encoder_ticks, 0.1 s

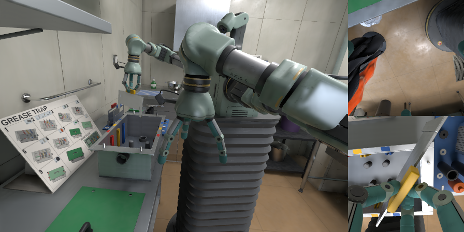R joints 113 39 -96 103 -110 111 -18, 493 -183 304, 8 3 -100, -70 -71 -7, 4, tips 0 -16 145, 5 5 146, -4 5 146. L joints 120 88 -95 132 -124 138 -96, 284 410 276, 0 0 -100, 0 -100 0, 142, tips 0 82 147, 71 -41 147, -71 -41 147. Torso joints 433. Base. Camera 382 790 492, -13 -94 -32, -99 11 7
3329,2494,954,3216,793,3305,1845,4,0,-16,145,5,5,146,-4,5,146,3417,3044,971,3545,636,3620,960,142,0,82,147,71,-41,147,-71,-41,147,433,0,0,2048

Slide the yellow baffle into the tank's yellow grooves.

3314,2405,988,3239,825,3286,1826,39,0,14,125,-29,-17,109,30,-16,108,3417,3044,971,3545,637,3620,959,142,0,82,147,71,-41,147,-71,-41,147,433,0,0,2048
